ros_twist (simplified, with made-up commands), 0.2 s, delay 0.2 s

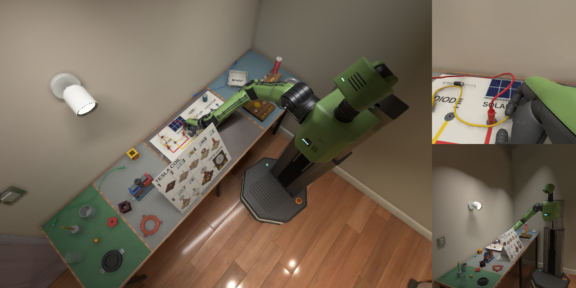R 412 -554 27, 51 2 -86, 5 -100 1, 14, tips 17 27 106, 17 67 108, 6 44 74, -10 40 66. Base. Camera 664 82 1238, -26 -35 -90, -81 59 1

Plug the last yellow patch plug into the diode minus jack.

twist: {linear: {x: 0.000, y: 0.000, z: -0.005}, angular: {x: 0.01, y: 0.00, z: 0.00}}
gripper: {position: 0.013}
thumb: {thumb_x: 0.000, thumb_y: 0.000, thumb_z: 0.000}
index: {index_x: 0.000, index_y: 0.000, index_z: 0.000}
middle: {middle_x: 0.000, middle_y: 0.000, middle_z: 0.000}
ring: {ring_x: 0.000, ring_y: 0.000, ring_z: 0.000}
cmd_vel: {linear: {x: 0.000, y: 0.000}, angular: {z: 0.00}}
